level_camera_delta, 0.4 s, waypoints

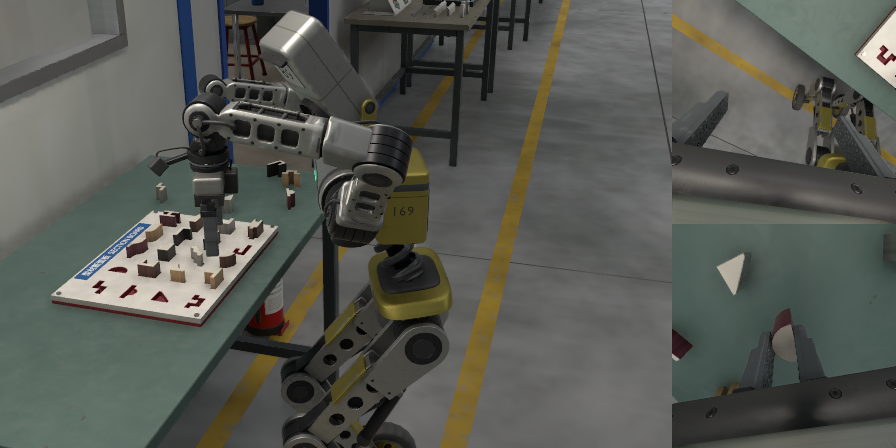R -319 800 2088, 1 100 1, -96 0 27, 22. L -210 613 1272, 0 100 0, -7 0 100, 110. Base. Camera 907, 0 42 91, 100 1 0

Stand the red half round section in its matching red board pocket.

R454500385500450501478 L500500500
